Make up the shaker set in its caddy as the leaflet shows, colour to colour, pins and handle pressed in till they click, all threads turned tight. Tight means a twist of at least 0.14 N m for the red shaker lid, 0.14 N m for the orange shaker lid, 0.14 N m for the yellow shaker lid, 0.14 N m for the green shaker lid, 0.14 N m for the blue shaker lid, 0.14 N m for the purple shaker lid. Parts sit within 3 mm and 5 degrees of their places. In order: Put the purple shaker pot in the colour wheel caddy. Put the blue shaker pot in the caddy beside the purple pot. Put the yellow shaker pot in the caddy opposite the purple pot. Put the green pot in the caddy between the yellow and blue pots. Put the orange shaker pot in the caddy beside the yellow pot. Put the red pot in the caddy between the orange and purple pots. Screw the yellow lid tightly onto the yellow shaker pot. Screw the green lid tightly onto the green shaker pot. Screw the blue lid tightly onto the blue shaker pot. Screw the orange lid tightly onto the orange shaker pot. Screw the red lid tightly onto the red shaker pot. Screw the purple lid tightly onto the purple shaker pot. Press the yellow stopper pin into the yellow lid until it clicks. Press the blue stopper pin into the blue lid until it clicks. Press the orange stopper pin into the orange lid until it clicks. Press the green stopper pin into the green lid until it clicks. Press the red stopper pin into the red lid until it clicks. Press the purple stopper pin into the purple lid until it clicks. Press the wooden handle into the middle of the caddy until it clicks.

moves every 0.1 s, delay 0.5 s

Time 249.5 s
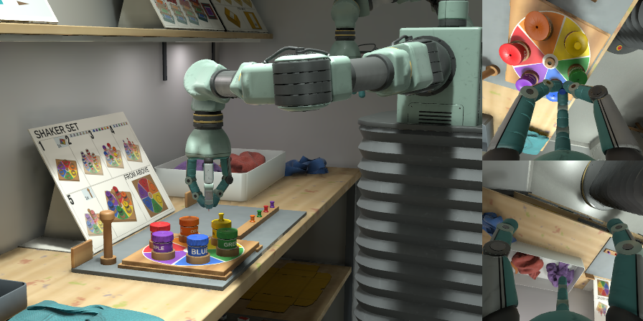C509 R577535773500600500450500413142t500418647i571541647m429541647e645457778 L484579597500600501584499554004t500509646i508495646m491495645e529515542

Li485510490
hold
hold
hold
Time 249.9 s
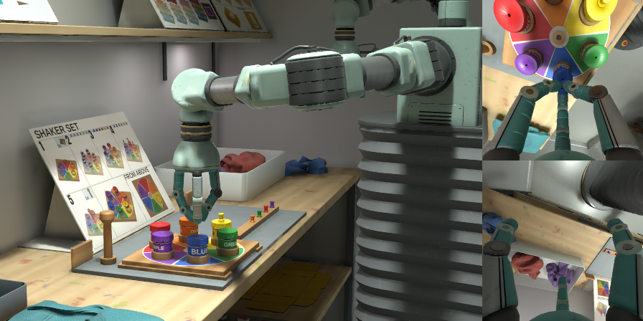C509 R577535773500600500451500413142t500418647i571541647m429541647e645457778 L480583585500600500582500557004t500509646i508495646m491495645e533515539

L501499501
L502499502
hold
hold
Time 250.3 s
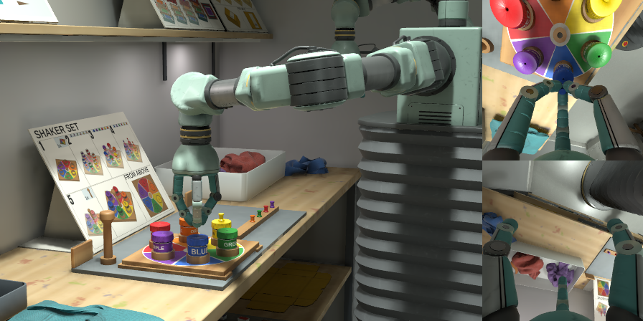C509 R577535773500600500451500413142t500418647i571541647m429541647e645457778 L480584584500600500582500558004t500509646i508495646m491495645e533515538

L501498500
hold
hold
hold
hold
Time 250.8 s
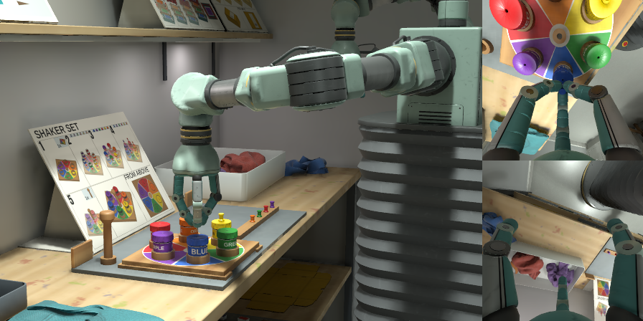C509 R577535773500600500451500413142t500418647i571541647m429541647e645457778 L480584585500600500582500558004t500509646i508495646m491495645e533515539

hold
L501500500
L501502500
L502504500
L502505501
L502505501
L501505501
L501505500
L501505500
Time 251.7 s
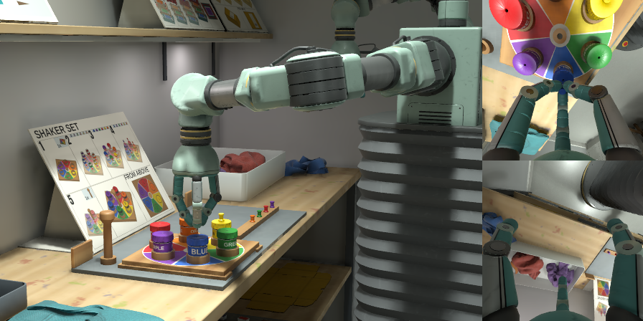C509 R577535773500600500451500413142t500418647i571541647m429541647e645457778 L480585585500600500582500558004t500509646i508495646m491495645e533515539

L501505500
L501505500
L501506500
L501507500
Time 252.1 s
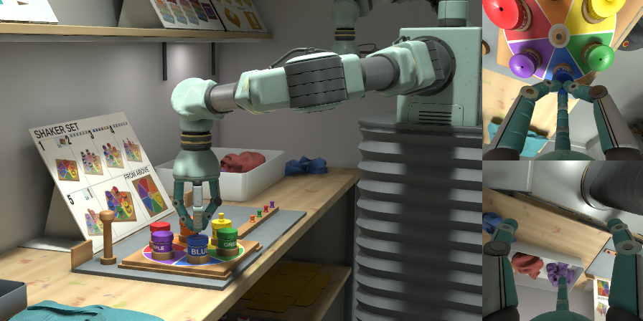C509 R577535773500600500451500413142t500418647i571541647m429541647e645457778 L480587585500600500582500558004t500509646i508495646m491495645e533516539

L501509500
L501510500
hold
L501499499i486510491m515509491
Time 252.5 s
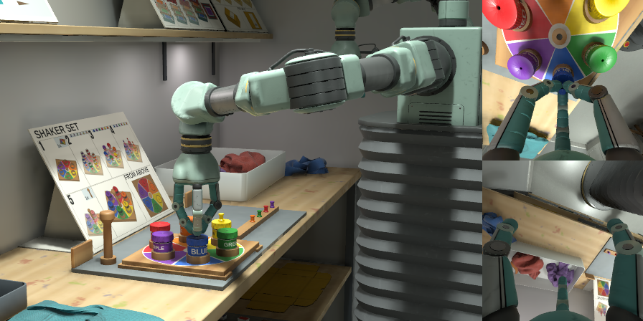C509 R577535773500600500451500413142t500418647i571541647m429541647e645457778 L480589585500600500582500558004t500509645i508495646m491495645e532516539

Li484509490m515509490
hold
hold
hold
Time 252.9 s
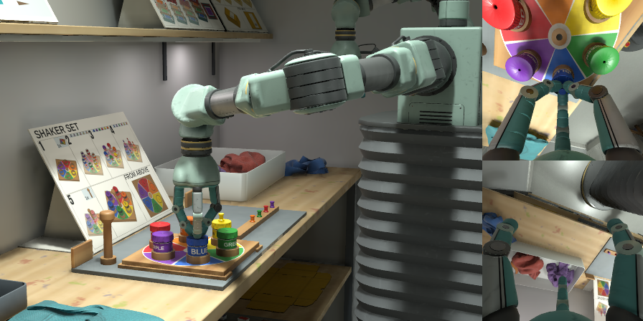C509 R577535773500600500451500413142t500418647i571541647m429541647e645457778 L480590585500600500582500558004t500509645i508495645m491495645e532516539

hold
L501499500500499501500t500493496i489506494m510506494
L501498500500498500500t500498499i497502499m503501499
Lt500501500i501499500m499500500
